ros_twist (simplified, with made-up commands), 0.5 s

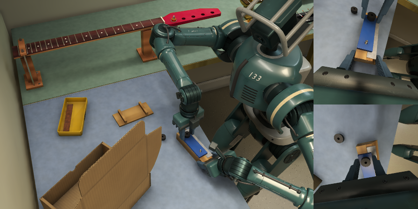R 363 47 57, 0 0 -100, -97 -24 0, 36. L 329 160 23, 12 -74 -66, -97 -22 6, 57. Base. Camera 772 829 1116, -24 -66 -72, -94 35 -1

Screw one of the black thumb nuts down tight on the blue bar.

right_twist: {linear: {x: 0.001, y: 0.001, z: -0.001}, angular: {x: 0.00, y: 0.00, z: 0.77}}
right_gripper: {position: 0.020}
left_twist: {linear: {x: 0.000, y: 0.000, z: 0.000}, angular: {x: 0.00, y: 0.00, z: 0.00}}
left_gripper: {position: 0.054}
cmd_vel: {linear: {x: 0.000, y: 0.000}, angular: {z: 0.000}}
